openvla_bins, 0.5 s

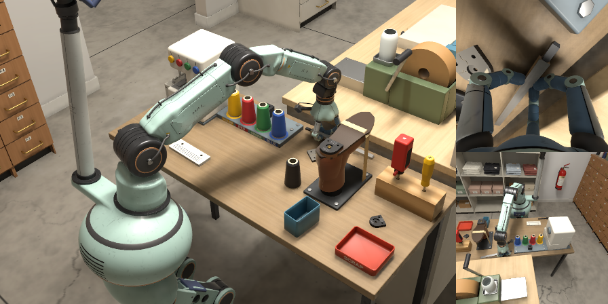R 336 -57 1946, 7 77 63, 61 -54 59, 10, tips 0 -20 132, 6 8 130, -7 8 129. Base. Camera 2025, -7 -77 -63

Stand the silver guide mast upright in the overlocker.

127 52 82 129 141 138 0 128 128 126 129 128 128 128 128 128 128 128 128
